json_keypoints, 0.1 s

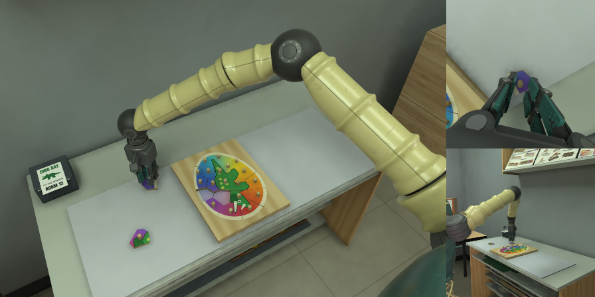R 910 -151 55, 0 -1 -100, 98 21 0, 24. Camera 284 319 944, 39 -57 -72, -84 -55 -2
{"arm": {"points": [909.9, -150.4, 174.8, 888.1, -155.7, 54.9, 931.1, -146.6, 54.7]}}

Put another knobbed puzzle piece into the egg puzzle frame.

{"arm": {"points": [908.1, -150.3, 162.4, 888.2, -155.2, 42.5, 927.4, -146.9, 42.3]}}
